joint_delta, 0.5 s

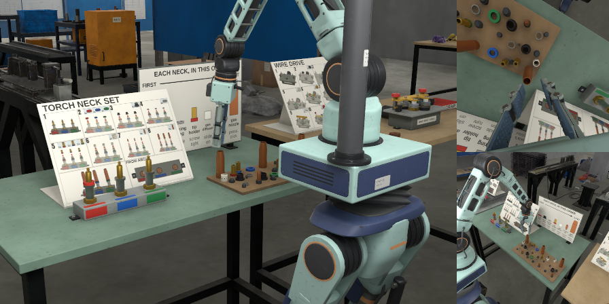R joints 1 33 -1 109 7 32 -48, 531 3 138, 12 5 -99, -65 76 -3, 38. Torso joints 430. Base. Camera -822 1045 586, 75 -60 -28, -62 -78 0

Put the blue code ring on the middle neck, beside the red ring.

R682587541477523436274500 B500500500
